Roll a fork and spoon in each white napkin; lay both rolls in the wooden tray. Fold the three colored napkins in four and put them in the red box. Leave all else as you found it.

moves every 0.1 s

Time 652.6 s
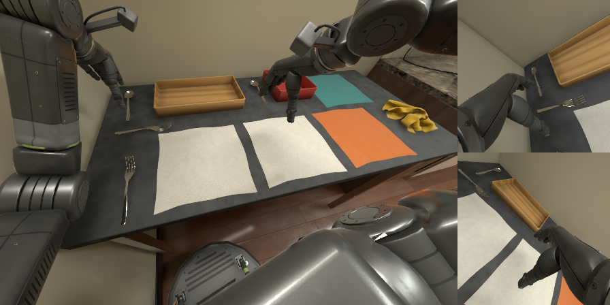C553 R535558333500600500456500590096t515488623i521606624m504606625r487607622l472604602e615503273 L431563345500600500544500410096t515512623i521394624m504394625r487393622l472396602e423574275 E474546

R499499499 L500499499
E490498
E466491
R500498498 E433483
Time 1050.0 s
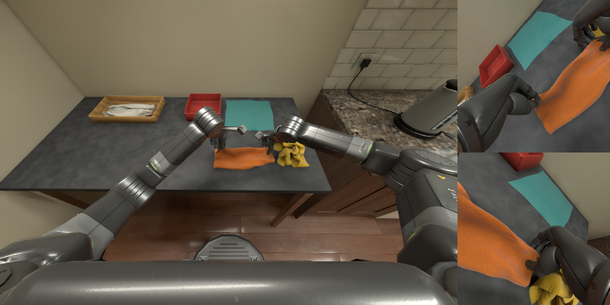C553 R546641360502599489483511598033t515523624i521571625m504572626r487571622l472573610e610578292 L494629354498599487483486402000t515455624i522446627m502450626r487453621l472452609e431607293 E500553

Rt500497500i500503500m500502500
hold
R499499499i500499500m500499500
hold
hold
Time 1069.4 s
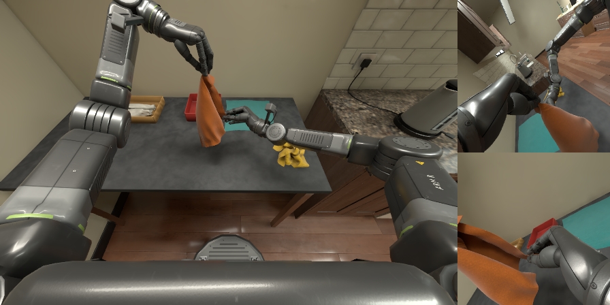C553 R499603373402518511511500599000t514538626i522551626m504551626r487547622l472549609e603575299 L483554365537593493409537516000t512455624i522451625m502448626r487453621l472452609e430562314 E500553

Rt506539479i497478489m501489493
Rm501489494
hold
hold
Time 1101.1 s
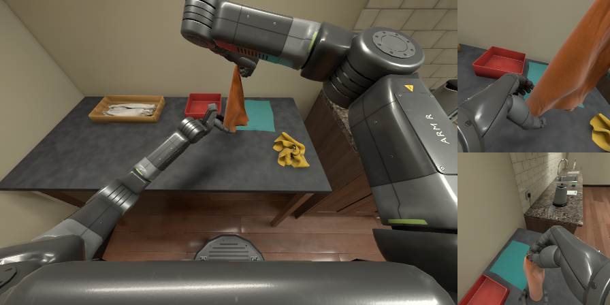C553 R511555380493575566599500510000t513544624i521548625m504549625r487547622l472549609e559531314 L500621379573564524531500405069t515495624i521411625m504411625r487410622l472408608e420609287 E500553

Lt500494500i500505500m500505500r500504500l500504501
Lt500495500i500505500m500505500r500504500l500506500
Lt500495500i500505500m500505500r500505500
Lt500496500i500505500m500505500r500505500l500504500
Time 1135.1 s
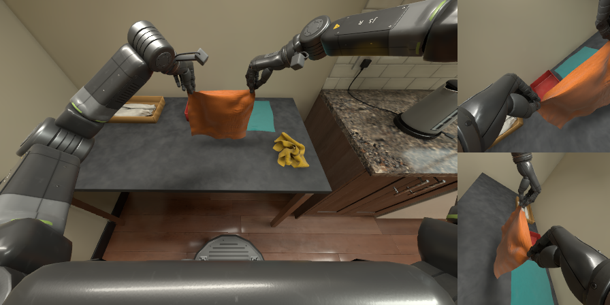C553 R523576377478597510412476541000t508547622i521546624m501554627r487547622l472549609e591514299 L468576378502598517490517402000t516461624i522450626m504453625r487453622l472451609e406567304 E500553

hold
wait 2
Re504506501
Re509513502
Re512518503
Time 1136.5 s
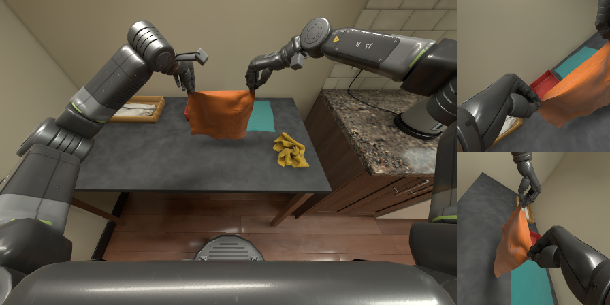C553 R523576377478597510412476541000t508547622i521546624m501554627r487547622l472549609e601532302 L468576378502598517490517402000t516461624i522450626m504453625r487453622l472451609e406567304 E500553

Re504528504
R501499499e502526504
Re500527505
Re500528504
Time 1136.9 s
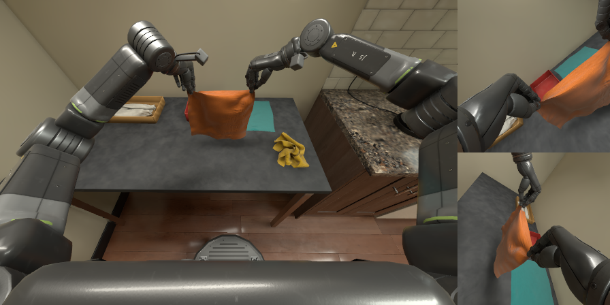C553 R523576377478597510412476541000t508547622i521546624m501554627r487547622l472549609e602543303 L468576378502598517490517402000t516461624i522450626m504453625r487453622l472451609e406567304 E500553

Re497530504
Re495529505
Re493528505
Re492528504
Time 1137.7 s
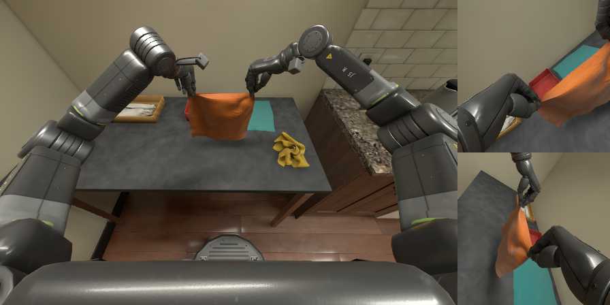C553 R522579376479597510413477543000t508547622i521546624m501554627r487547622l472549609e600558305 L468579376502599516490516402000t516461624i522450626m504453625r487453622l472451609e405568303 E500553

R499511492500503498500 L500514492498500501500
R499511491499503498500 L500514492
R499511490499503499500 L500514491498500500500
R499512489500503500500 L500514489498500500500
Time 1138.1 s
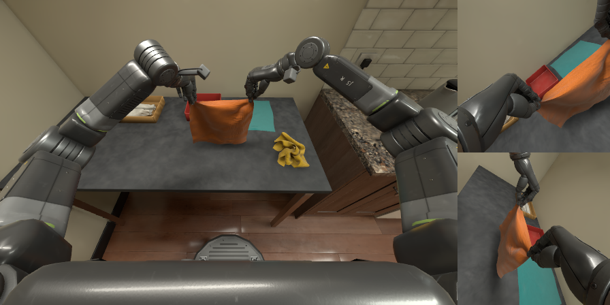C553 R522584373482598509414479547000t508547622i521546624m501554627r487547622l472549609e602560303 L468585373502599514490514401000t516461624i522450626m504453625r487453622l472451609e404571302 E500553

R500513487500503500500 L500513487
R500513485500503500500e508514492 L500513485499500500500
R500513483500503500500e508515491 L500514484498500500500
R499514481500503500500e509515490 L500514482
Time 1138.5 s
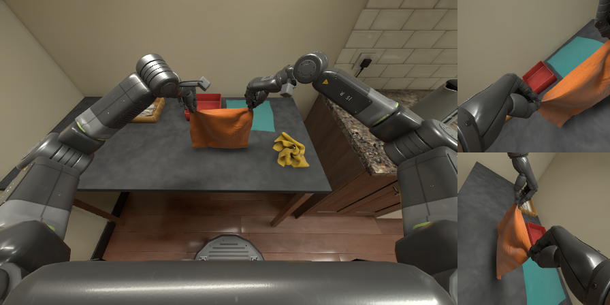C553 R522590367482598510416479550000t508547622i521546624m501554627r487547622l472549609e606564300 L468591368501599511490512401000t516461624i522450626m504453625r487453622l472451609e402575300 E500553

R498513481500503500500e501531491 L500513482498500501500
R497512481500503499500e485559491 L499512482498500501500
R500512483500504500500e474572489 L499512483498500500500
R501515482500504500500e472566485 L499514482498500500500
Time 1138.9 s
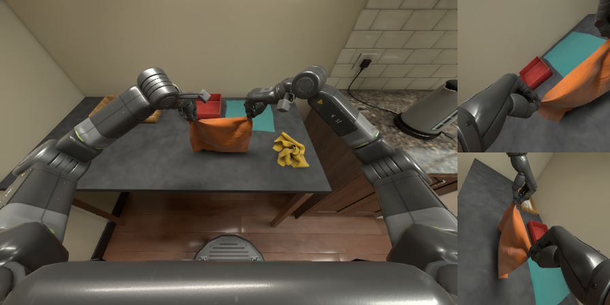C553 R521594361482598511418479553000t508547623i521546624m501554627r487547622l472549609e602583296 L468596362501600510490510401000t516461624i522450626m504453625r487453622l472451609e399577297 E500553

R502516481500504500500e475554483 L500515480498500500500
R501515480500503500500e479543482 L500514479498500500500
R501515479500503499500e482536482 L500515479497500500500
R500514480500503499500e484530482 L500515480
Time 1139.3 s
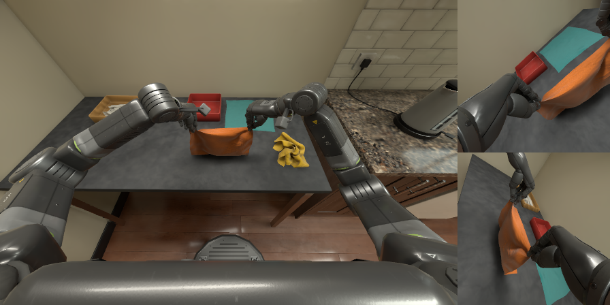C553 R522601353483598512421479558000t508547622i521546624m501554627r487547622l472549609e594602289 L468603354501600506490506401000t516461624i522450626m504453625r487453622l472451609e397581294 E500553

R500514480500503499500e486527481 L500515481498500501500
R500514481500503500500e488524481 L500514482498500501500
R500514481500503500500e489522481 L499513482
R500513482e487521481 L499512482498500500500
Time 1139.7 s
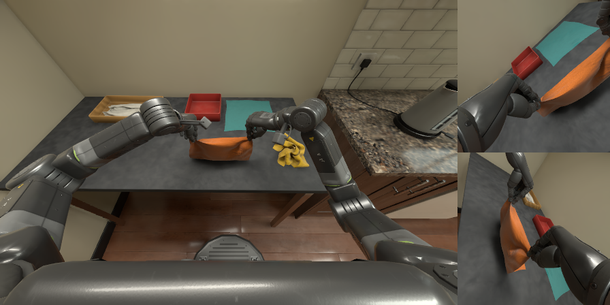C553 R522607346483598513423479561000t508547622i521546624m501554627r487547622l472549609e589612281 L468608347500600504490504401000t516461624i522449626m504453625r487453622l472451609e395583291 E500553

R500512483e485520481 L500512483
R500511484500501499500e484519481 L500512484498500500500
R500511485e483518481 L500511485
R501510486500502500500e482517482 L500510486499500501500
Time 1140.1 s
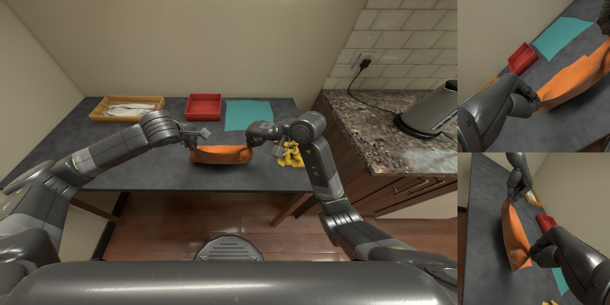C553 R522612340484598513424479561000t508547622i521546624m501554627r487547622l472549609e583619274 L468613341500600502490502401000t516461624i522449626m504453625r487453622l472451609e394586288 E500553

R500510487e483516482 L500510487499500501500
R501509487e486513483 L500509487
R501508488e491509484 L500508488499500500500
R501508488500501499500 L500508489
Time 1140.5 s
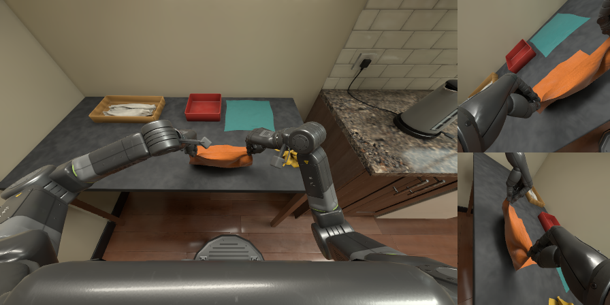C553 R522616336484598513425479562000t508547622i521546624m501554627r487547622l472549609e578625267 L468617336500600501490501401000t516461624i522449626m504453625r487453622l472451609e393587286 E500553

R501506490 L500507491499500500500
R501503495500501500500 L500504494
hold
hold
R500499500
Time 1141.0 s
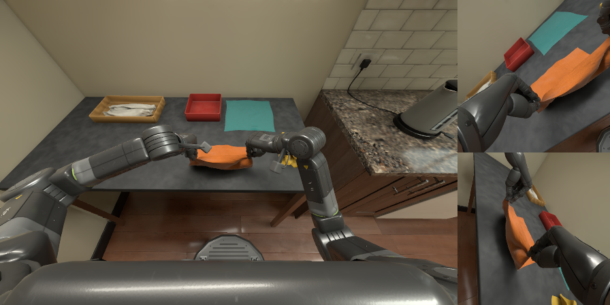C553 R522617334484598513425479563000t508547622i521546624m501554627r487547622l472549609e577626264 L468619334500600500490500401000t516461624i522449626m504453625r487453622l472451609e392588284 E500553

hold
hold
R500500503 L499500503
R500502507499500499500 L499502506
R500503510 L499504508
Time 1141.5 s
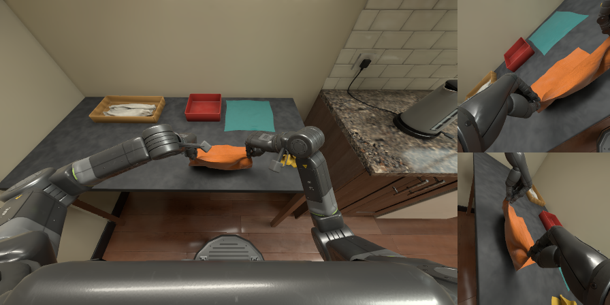C553 R522618335484598513425480563000t508547622i521546624m501554627r487547622l472549609e577626265 L468619336500600500490500401000t516461624i522449626m504453625r487453622l472451609e392588284 E500553

R499503511499500499500 L499506509
R499504512499500499500 L498506510
R499504513 L498506510e499498501
R499505513499500499500 L498506510
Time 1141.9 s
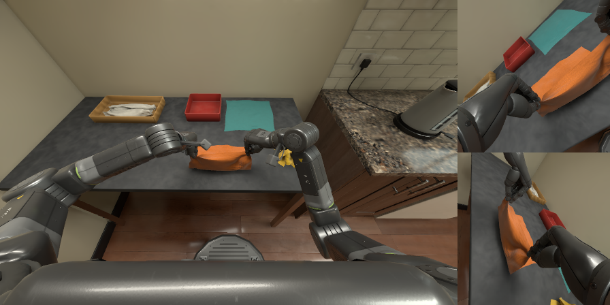C553 R521620340486598511425482563000t508547622i521546624m501554627r487547622l472549609e576625268 L467622339500600500490500401000t516461624i522449626m504453625r487453622l472451609e393589284 E500553

R499506513499501498500 L499507511
R500507514 L499508512
R500508515499500498500 L499509512
R499509516499500498500 L499510512499500500500
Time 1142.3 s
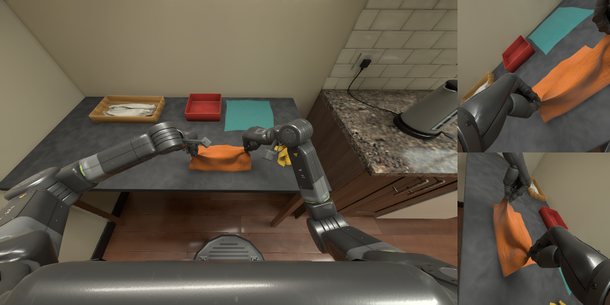C553 R521623345488599510425484564000t508547622i521546624m501554627r487547622l472549609e575623271 L467625344500600500490500401000t516461624i522449626m504453625r487453622l472451609e393589285 E500553

R499509516499500498500 L499510513
R499511516499501498500 L499511513499499501500
R500511516499501498500 L499511513
R500512515499500498500 L499512513
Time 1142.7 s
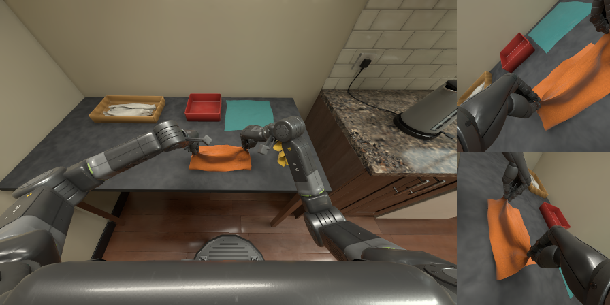C553 R520627352490599508424487564000t508547622i521546624m501554627r487547622l472549609e573622274 L466630349500600498491498400000t516461624i522449626m504453625r487453622l472451609e395590286 E500553

R500512514499500498500 L499512512
R500512514499500498500 L499512511500499500500
R500512513499500498500e504494508 L499511510
R501512511e510492509 L499511509
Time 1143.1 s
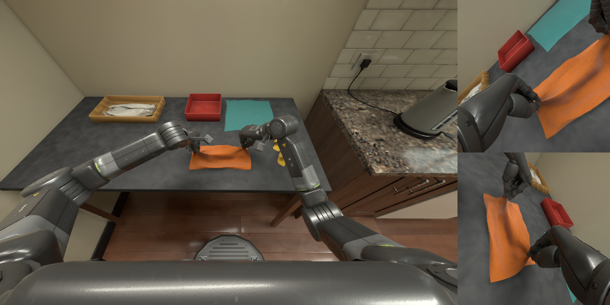C553 R519632357493600506424490564000t508547622i521546624m501554627r487547622l472549609e572620278 L466635354500600498491498400000t516461624i522449626m504453625r487453622l472451609e397592287 E500553

R501512510499501499500e509493508 L500510508501499500500
R502512509499501499500 L500510507
R501510509499501498500 L499510506
R501510507 L499509506
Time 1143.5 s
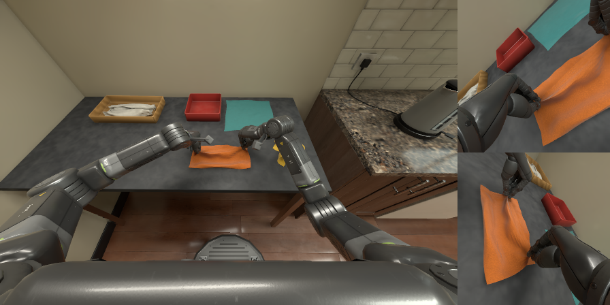C553 R519637361494600504424493564000t508547622i521546624m501554627r487547622l472549609e574618280 L466639357500600499492499400000t516461624i522449626m504453625r487453622l472451609e399593287 E500553

R501510507499500499500 L499508506
R501510506499500499500 L500508505501499500500
R501508506 L500508504
R502505503 L500505502
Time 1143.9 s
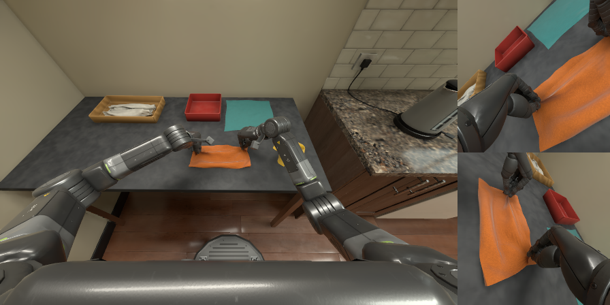C553 R519641363495600503424494564000t508547622i521546624m501554627r487547622l472549609e572618281 L466642359500600500493500400000t516461624i522449626m504453625r487453622l472451609e400595287 E500553

R502502501
hold
hold
hold
R501501500 L501503499
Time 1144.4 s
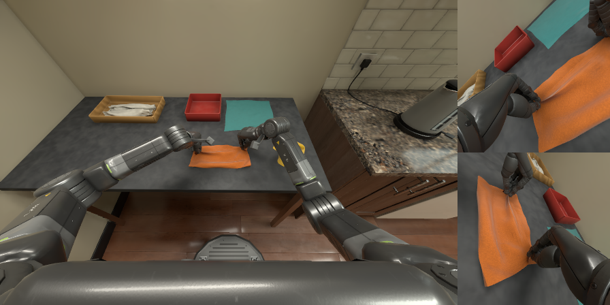C553 R519642364495600503424494564000t508547622i521546624m501554627r487547622l472549609e572618282 L466643360500600500493500400000t516461624i522449626m504453625r487453622l472451609e400595287 E500553

R500503501 L502504500
R500503500500500499500 L501504500
R501501500
hold
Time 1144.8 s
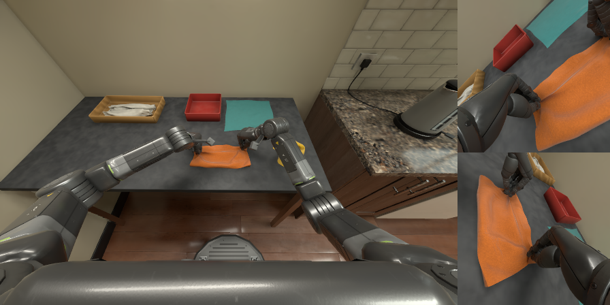C553 R519643364496600503423495564000t508547622i521546624m501554627r487547622l472549609e572617282 L466644360500600499493500400000t516461624i522449626m504453625r487453622l472451609e401595287 E500553

hold
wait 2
Rt511527486i498486493m504487493r500501500l500501501 L501499500t503470485i497518492m501506497r500498500l499498500
Rt509510495i500499498m503496496r500508501l499507501 L501499501t501488494i499499499m500493499r499489501l498492501
R501499500t507489501i500513502m502507498r500512500l499514501 L500499503t499511500i499485501m500482501r499476502l499481501
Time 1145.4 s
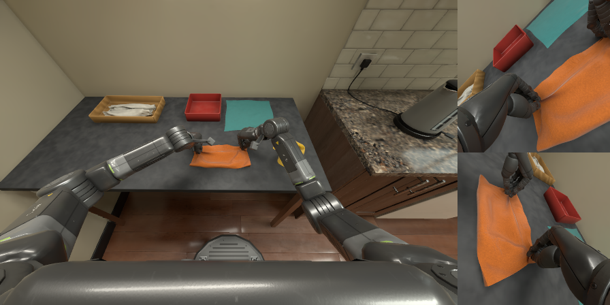C553 R519643364496600503424495564000t509548622i521546624m502556627r487552622l472554610e572617282 L466644360500600499493500400000t516459623i522446626m504449624r487446622l471446610e401595287 E500553

R501499500t506481502i500517502m501510498r500515500l500512500 L500499503t499520501i500479500m500478502r499478500l500479500
Rt507479503i499520501m500510499 L501499503t499523502i499480499m501484501r501486499l501486499
R501498500m501505500r500506500l501506499 L501499502t500512501i499490499m501490500l501492499
Rt501497500i500504500 L501499502m500495499r501498499l501495500
